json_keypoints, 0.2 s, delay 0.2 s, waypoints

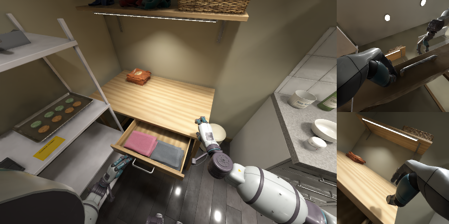R 563 -81 935, 68 18 -71, 69 17 70, 50, tips 21 23 153, 30 93 155, 5 93 155. L 354 326 745, 87 -47 -18, -15 10 -98, 0, tips 21 -53 151, 31 -64 154, 7 -60 151. Base. Head 12 48. Camera 149 16 1507, 66 14 -74, 21 -98 0
{"right": {"points": [481.4, -102.3, 1020.6, 538.8, -86.7, 910.7, 587.2, -75.2, 959.9], "thumb": [21.5, 23.0, 152.9], "index": [29.9, 93.3, 154.7], "middle": [5.5, 93.3, 154.8]}, "left": {"points": [250.6, 382.2, 765.7, 353.0, 326.9, 734.7, 355.9, 325.0, 754.4], "thumb": [20.9, -53.0, 151.1], "index": [31.4, -63.7, 153.6], "middle": [6.6, -60.2, 150.7]}, "base": [0.0, 0.0, 0.000], "head": [0.209, 0.837]}

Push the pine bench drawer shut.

{"right": {"points": [483.1, -101.6, 1019.1, 540.4, -86.0, 909.1, 588.8, -74.4, 958.1], "thumb": [21.6, 22.6, 152.9], "index": [29.9, 92.6, 154.7], "middle": [5.5, 93.4, 154.8]}, "left": {"points": [275.8, 382.8, 765.1, 376.5, 324.5, 734.3, 379.5, 322.6, 754.0], "thumb": [21.3, -55.0, 150.1], "index": [30.3, -63.3, 153.1], "middle": [5.6, -63.3, 153.3]}, "base": [0.4, 0.0, 0.000]}
